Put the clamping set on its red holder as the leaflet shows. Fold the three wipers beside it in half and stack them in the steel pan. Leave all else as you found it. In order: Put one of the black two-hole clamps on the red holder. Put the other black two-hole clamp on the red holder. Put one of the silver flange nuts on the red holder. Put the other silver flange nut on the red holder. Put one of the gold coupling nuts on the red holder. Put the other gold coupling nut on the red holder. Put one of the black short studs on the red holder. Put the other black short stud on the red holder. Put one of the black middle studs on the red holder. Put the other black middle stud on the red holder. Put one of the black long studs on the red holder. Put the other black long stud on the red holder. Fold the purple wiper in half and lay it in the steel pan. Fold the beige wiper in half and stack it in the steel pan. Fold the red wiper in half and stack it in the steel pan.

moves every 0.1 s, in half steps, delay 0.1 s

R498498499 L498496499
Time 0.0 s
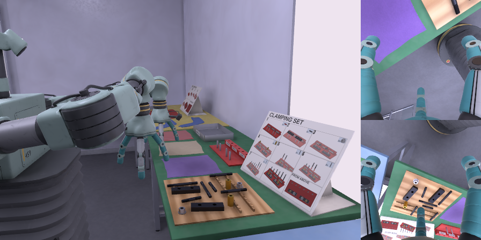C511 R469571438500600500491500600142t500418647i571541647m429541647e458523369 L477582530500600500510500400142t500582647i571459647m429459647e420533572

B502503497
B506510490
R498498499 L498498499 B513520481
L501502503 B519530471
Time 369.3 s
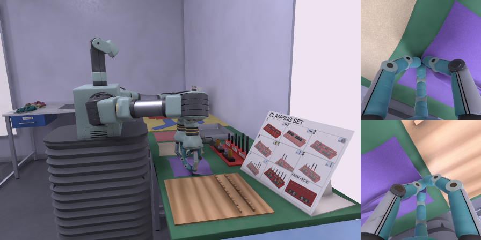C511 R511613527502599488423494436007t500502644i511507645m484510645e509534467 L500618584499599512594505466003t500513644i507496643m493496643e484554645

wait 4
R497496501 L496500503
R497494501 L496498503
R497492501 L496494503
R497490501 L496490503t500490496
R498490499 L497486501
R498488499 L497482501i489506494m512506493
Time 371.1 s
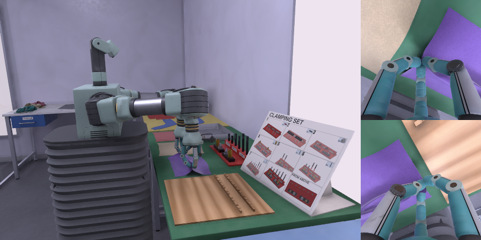C511 R511609527502599488423494436007t500502644i511507645m484509645e509531467 L500612584498599512594506466002t500511645i507496643m493496644e485548645

R498488499 L497482501
R497488501 L497482501
R497488501 L497482501
R497490501 L497482501
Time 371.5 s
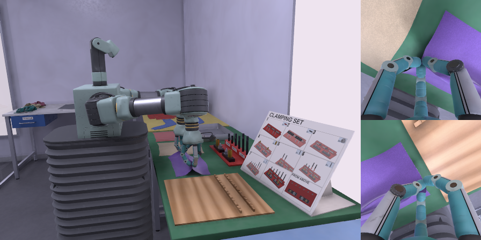C511 R511607527502599488423494436007t500502644i511507645m484509645e508530466 L500609584498599512594506466002t500511645i507496644m493496644e485546645

R497490501 L497484501
R497490501 L498486499
L500488500
R498494499
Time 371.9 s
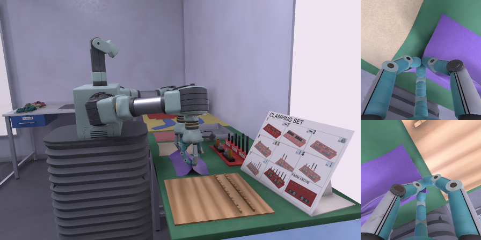C511 R511606527502599488423494436007t500502644i511507645m484509645e508529466 L500607585498599512594506466002t500511645i507496644m493496644e485544645

L497494501
R498496499 L497496501
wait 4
R497492501 L497492501
R497486501499500497500 L497486501499500497500
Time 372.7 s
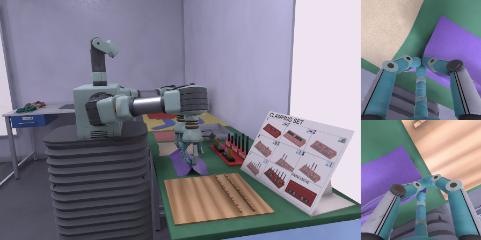C511 R511605527502599488423494436007t500502644i511507645m484509645e508529466 L500606585498599512594506466002t500511645i507496644m493496644e485543645

R499478502500500496500 L497478501500500496500
R500472500501500494500 L499474502501500494500
R500468500502500492500 L499468502501500494500
R500466500502502492500 L499466502501500494500
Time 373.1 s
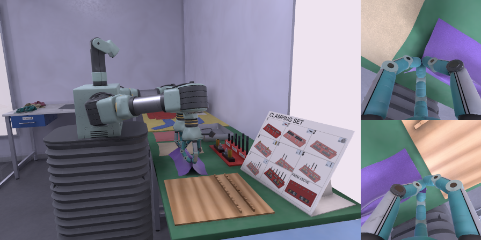C511 R511603527504599488423495436007t500502644i511507645m484509645e508527466 L500604585500599512594504466002t500511645i507496644m493496644e485540646

R502464501502502492500 L497464501501500494500
R502464501500500491500 L499462502502500492500
R502462501500500491500 L500464500502502492500
R502462501501500489500 L502464501501502489500
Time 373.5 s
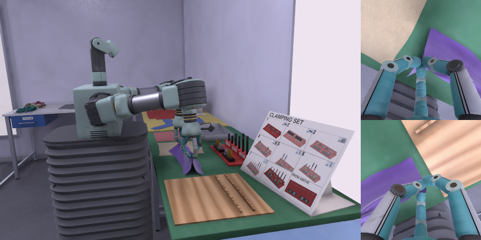C511 R512598527508599489422500437007t500502644i511507645m484509645e507523465 L500599585504599513594501466002t500511645i507496644m493496644e485535646

R502464501501500489500 L502464501502500488500
R504464502502500488500 L504464502503500486500
R506464501501500485500 L505464503503500486500e497480501
R506464501502500483500 L506466501502500483500
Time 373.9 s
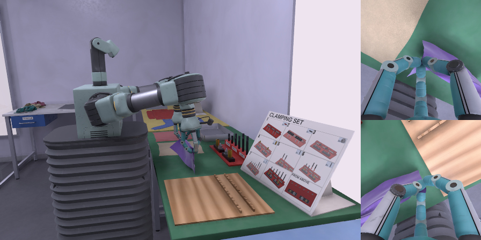C511 R513591527515598490423505437007t500502644i511507645m484509645e506519465 L501592585511598514594494465002t500511645i507496644m493496644e484529646

R508466502503500481500 L508466502502500483500
R508466502503500481500 L508466502503500481500
R508466502503500481500 L506468501503500481500
R508466502503500481500 L506470501503498481500
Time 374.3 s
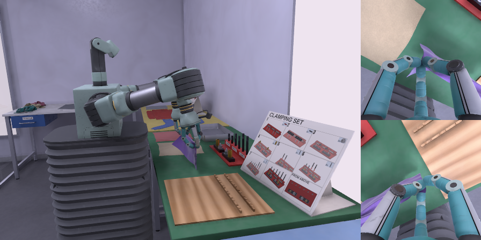C511 R515586528525596492424515437007t500502644i511507645m484509645e504515464 L503587585521597516593486465002t500511645i507496644m493496644e484525645

R508468502503500481500 L506470501503498481500
R508468502503498481500 L507470504503498481500
R508468502503498481500 L507468504503500481500
R508468502503498481500 L508470502503500481500
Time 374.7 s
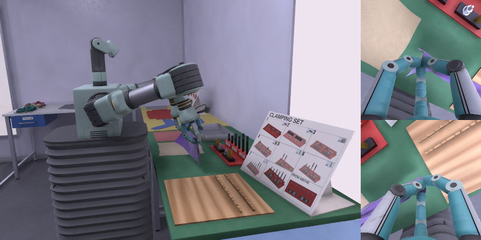C511 R517580528536593494426524437007t500502644i511507645m484509645e503511463 L505582586531593518591476465002t500511645i507496644m493496644e483520645

R506470501502500483500 L506472501502500483500
R506474501501500485500 L504476500503500486500i488506493
R504480502501500489500 L504480502501500489500
R504486502502500492500 L502486501502500492500
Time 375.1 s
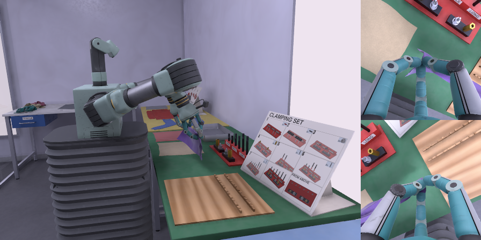C511 R519575528545589495429532437007t500502644i511507645m484509645e501508463 L507577586541589519588468465002t500511645i507496644m493496644e482516644

R499490502
hold
hold
hold
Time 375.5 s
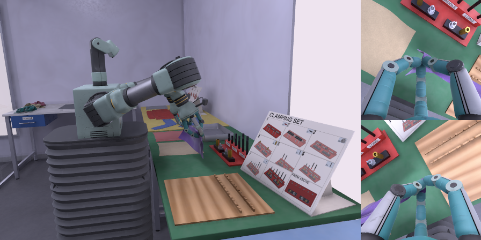C511 R520574528548588496430535438007t500502644i511507645m484509645e501507463 L507576586543588520587465465002t500511645i507496644m493496644e482515643

hold
hold
hold
hold
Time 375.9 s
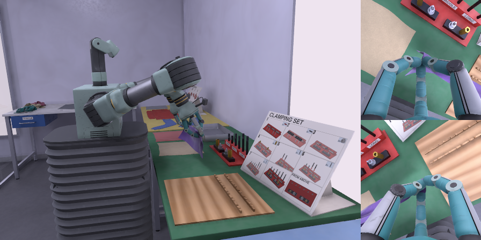C511 R520574528548588496430535438007t500502644i511507645m484509645e501507463 L507576586544588520587465465002t500511645i507496644m493496644e482514643

hold
B500502500
B500507500
B500515500
R497496505 B500524500
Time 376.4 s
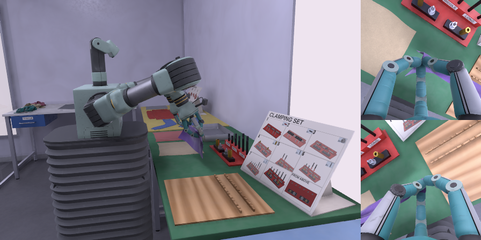C511 R519574529548588497430536438007t500502644i511507645m484509645e501507464 L507576587543588520587465465002t500511645i507496644m493496644e482514644

L497498510 B499533500
B499542501
B499549501
B499555500
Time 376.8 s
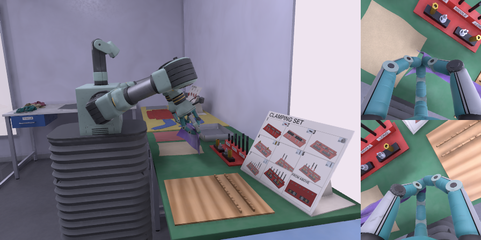C511 R517574542548588496430535437007t500502644i511507645m484509645e499507477 L505576599543588520587465465002t500511645i507496644m493496644e479515658

B499561500
B499566500
B499569501
B498571501
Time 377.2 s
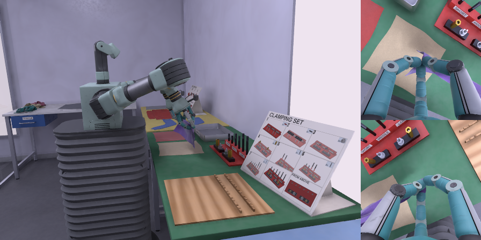C511 R512574570548588496431535437007t500502644i511507645m484509645e494507501 L500576627543588520587465465002t500511645i507496644m493496644e475515682

B498573501
B499574500
B499574500
B499572500
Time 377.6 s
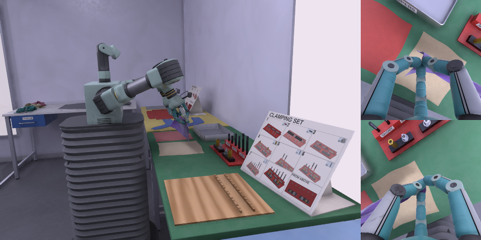C511 R506573600548588496431535437007t500502644i511507645m484509645e488507531 L493576657544588520587465465002t500511645i507496644m493496644e469514711

B499568501
B499564501
B499559500
B499553500
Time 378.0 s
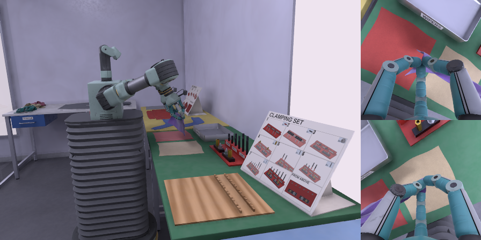C511 R501574628548588496431535437007t500502644i511507645m484509645e483507559 L488576686543588520587465465002t500511645i507496644m493496644e463515739

B499546500
B499539501
B499531500
B499523500
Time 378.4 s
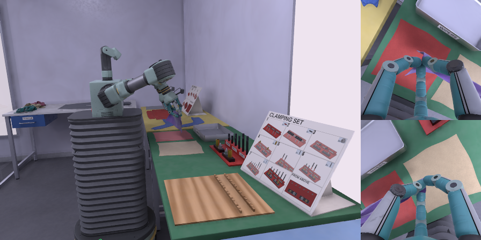C511 R497573646548588496431535437007t500502644i511507645m484509645e479507578 L484576704543588520587465465002t500511645i507496644m493496644e459515759

B500514500
hold
hold
hold
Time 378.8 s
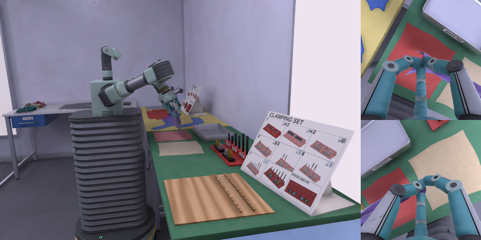C511 R496573651548588496431535437007t500502644i511507645m484509645e478507585 L484576709543588520587465465002t500511645i507496644m493496644e458515765

hold
hold
hold
hold
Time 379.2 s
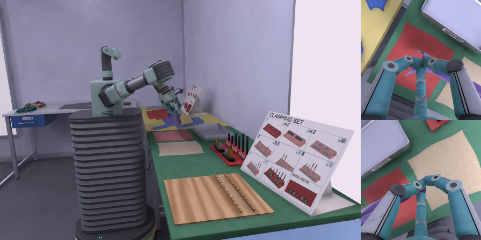C511 R496574650548588497431535437007t500502644i511507645m484509645e478507585 L484576708543588520587465465002t500511645i507496644m493496644e458515765

hold
hold
hold
hold
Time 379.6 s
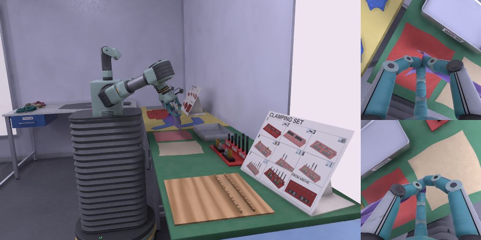C511 R496574650548588497431535437007t500502644i511507645m484509645e478507585 L484576708543588520587465465002t500511645i507496644m493496644e458515765

R505496503 L505496503501500498500
R518496505499500497500 L518496505
R532496508500500496500 L532496508500500496500
R543496509502500492500 L542496511501500494500
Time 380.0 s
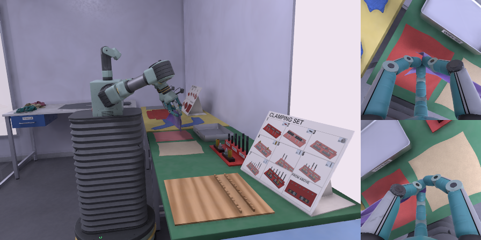C511 R498573651549587496431536437007t500502644i511507645m484509645e478507585 L486575708544587521587465465002t500511645i507496644m493496644e458515765

R551496511502500492500 L550496513500500491500
R554496513502500492500 L554494513501500489500
R556494514500500491500 L557494512501500489500
R556494514501500489500 L559494513503500490500
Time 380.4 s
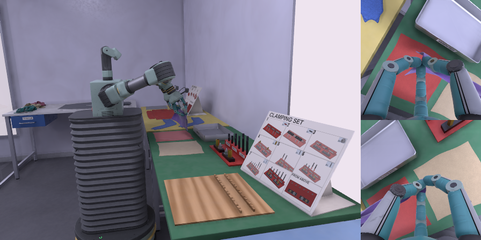C511 R507573653552585497433539438007t500502644i511507645m484509645e479508586 L495575710548585521585461465001t500511645i507496644m493496644e458519767

R559494513501500489500 L559494513502500492500
R559496513503500490500 L558494515500500491500e505542507
R559496513502500492500 L558494515501500489500e506544505
R558494515503500490500 L558494515501500489500
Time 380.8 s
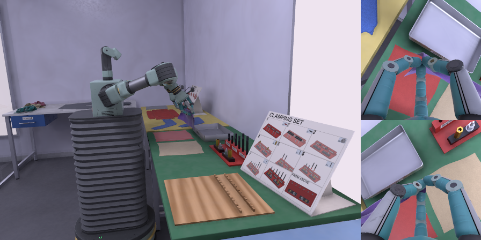C511 R518573655557582498435543438007t500502644i511507645m484509645e480509588 L505574713552583522583457465001t500511645i507496644m493496644e459523768

R558494515501500489500 L558494515503500490500
R558494515501500489500 L558496515501500489500
R558496515501500489500 L558496515501500489500
R557496516501500489500 L557496516502500488500
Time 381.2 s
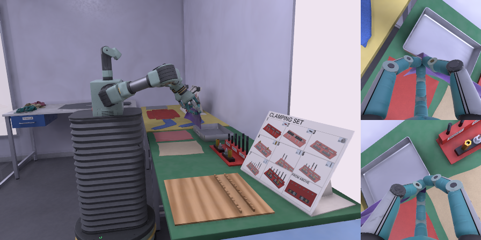C511 R528572658561579498437547438007t500502644i511507645m484509645e482511590 L516574715556579523581453464001t500511645i507496644m493496644e460529768

R556498518501500489500 L556496518502500488500
R556496518502500488500 L556496518502500488500
R556498518502500488500 L556498518502500488500
R556498518502500488500 L556498518502500488500t500490495
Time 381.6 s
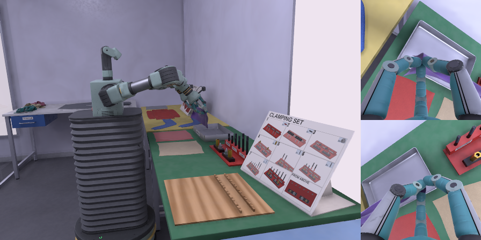C511 R538572661566575499440552439007t500502644i511507645m484509645e484514594 L526574718561575524577448464001t500511645i507496644m494496644e460534768

R555498520502498488500 L555498520502500488500
R555498520502498488500 L557500521502500488500
R555498520504500488500 L557500521502500488500
R555500520504500488500 L556500518502500488500
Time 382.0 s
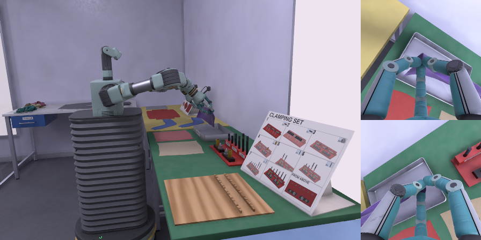C511 R549572664571571500444556439007t500502644i511507645m484509645e485517598 L537574722566571525574444463001t500511645i507496644m494496644e461539767

R556500518502500488500 L556500518502500488500
R557502516502500488500 L557500516502502488500
R557500516502500488500 L557502516501502489500
R556502514501500489500 L557502516501500489500
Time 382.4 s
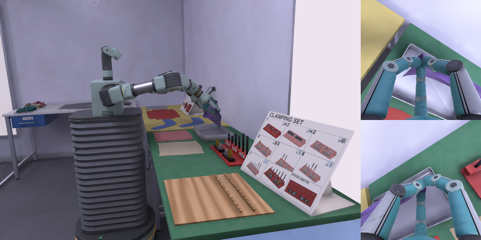C511 R559572668575566501448561440007t500502644i511507645m484509645e487521602 L547574725571566525570439462001t500511645i507496644m494496644e462542765

R556502514501500489500 L556504514501500489500
R556504514501500489500 L557504512501500489500
R557506512503500490500 L557506512501500489500
R557506512503500490500 L557506512503500490500t500490495
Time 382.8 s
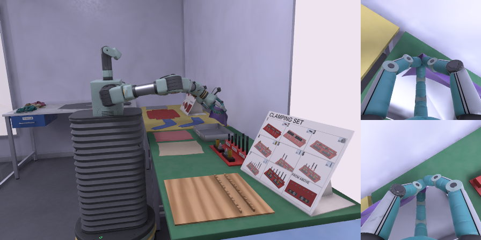C511 R569573670579561501451564441007t500502644i511507645m484509645e489525607 L558575728574562526567436462001t500511645i507496644m494496644e463545762

R558506510503500490500 L557506512503500490500
R558506510500500491500 L558506510503500490500
R557506507500500491500t500504498i494496497m504497498 L558506510500500491500i488507492m513508492
R556506509500498491500i495497498m503498499 L555508511500500491500
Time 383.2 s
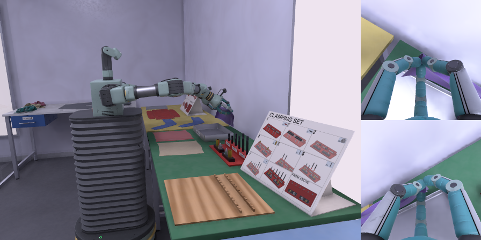C511 R580575672582558502454567441007t500502644i511507645m484509645e490530613 L568577730577557527563433461001t500511645i507496644m494496644e466546757

R550506508502500492500t500505498i493496496m505497498 L550506508500500491500
R544504507502500492500t500506497i491495495m507496497e499522549 L543504509502500492500t500489494
R531502505t500508496i489494494m509495496e497510544 L531502505
R521498502501500494500t500504498i494497497m503498498 L520500504500502496500
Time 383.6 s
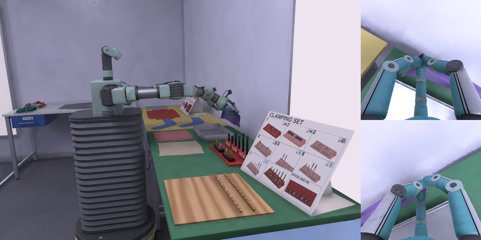C511 R589577674584554503457569442006t500503645i511506645m484510645e491535621 L578578731580554527560431461001t500511645i507497644m494496644e468547750

L510498503
R502496501
hold
Rm504497499
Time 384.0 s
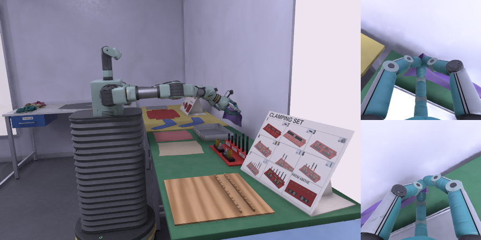C511 R592577674585552503459570442007t500503645i511507645m484510644e490535624 L580579732581553527559430460001t500511645i507497644m494496644e469547747

R496498500
hold
hold
hold
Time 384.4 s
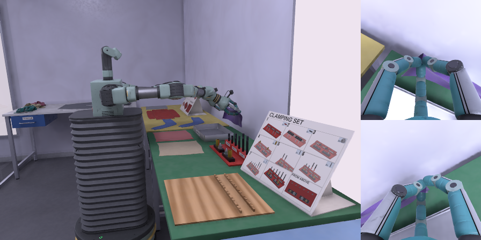C511 R592577674585552503459570442007t500503645i511507645m484510645e490535624 L580579732581553527559430460001t500511645i507497644m494496644e469547747

hold
R494496499 L493496501
hold
hold
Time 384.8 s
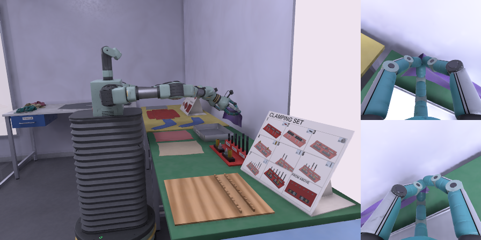C511 R592577674585552503459570442007t500503645i511507645m484510645e490535624 L580579732581553527559430460001t500511645i507497644m494496644e468547747

hold
hold
hold
hold
hold
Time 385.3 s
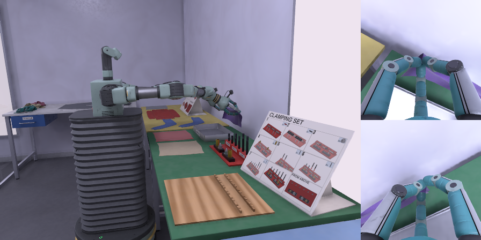C511 R592577674585552503459570442007t500503645i511507645m484510645e490535624 L580579732581553527559430460001t500511645i507497644m494496644e468547748

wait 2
R496502500 L496502500
R494508499 L496508500501500498500
R494518499 L496518500
R494524499501500498500 L494526499
R494530499 L494530499501498498500
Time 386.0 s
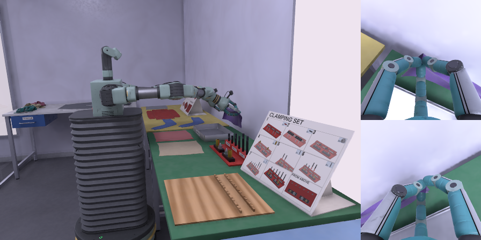C511 R591578674585552503459570442007t500503645i511507645m484510645e491536624 L580580732581552527559430460001t500511645i507497644m494496644e468548748

R494534499500500496500e499524511 L494534499
R494534499e498516512 L494534499500500496500
R492534498e499516511 L491536500
R488530498e499518506 L487532500501500498500
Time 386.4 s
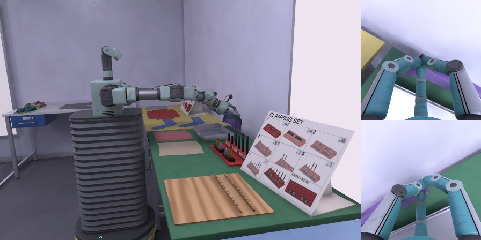C511 R591583674586551503460571442007t500503645i511507645m484510645e491539624 L580585732581552527558429460001t500511645i507497644m494496644e468552747

R480530496501500503500e501520498 L480530499
R473524495500500504500e501508494 L473522495500500504500
R468516492499500506500e502502488 L467516494499500506500
R463510492498500508500 L463510494497500510500
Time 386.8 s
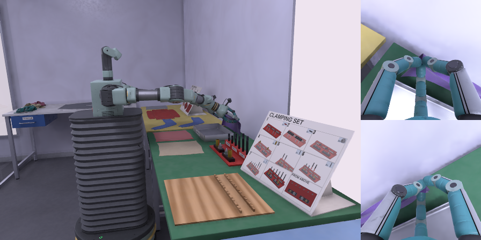C511 R589589674586551503460571442007t500503645i511507645m484510645e491540623 L578592732582551527558429460001t500511645i507497644m494496644e467556749

R461506493499500511500 L460506495497500510500
R461504493498500512500 L460504495498500512500
R461504493497500514500 L460504495498500512500
R463506494497500514500 L461506493497500514500
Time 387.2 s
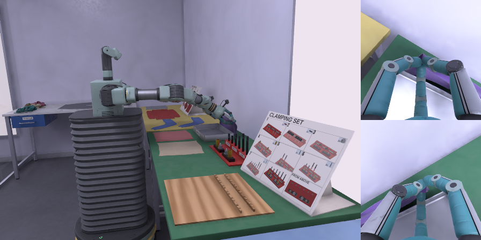C511 R583592673583556503456568442007t500503645i511507645m484510645e491538619 L571594730578556527562432461001t500511645i507497644m494496644e465556753

R463508494497500514500 L463506494499500515500
R463510492496500516500 L463508494498498517500
R463510492495500518500 L463508492498498517500
R465510493497500519500 L463510494497498519500
